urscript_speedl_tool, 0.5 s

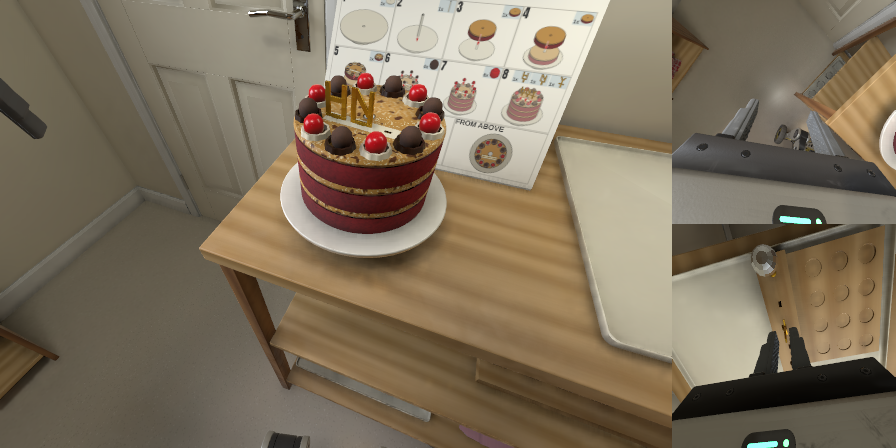R 690 263 198, 16 99 -6, -33 0 -94, 16. L -380 174 299, -4 97 26, 99 0 15, 68. Base. Camera 356, 0 74 67, 100 0 0

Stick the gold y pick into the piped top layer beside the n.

speedl(in_tool([-0.010, -0.002, 0.059, 0.00, 0.00, 0.02]), a=5) # right
rq_move(217) # right
speedl(in_tool([0.000, 0.000, 0.000, 0.00, 0.00, 0.00]), a=5) # left
rq_move(96) # left
set_base([0.000, 0.000, 0.000])
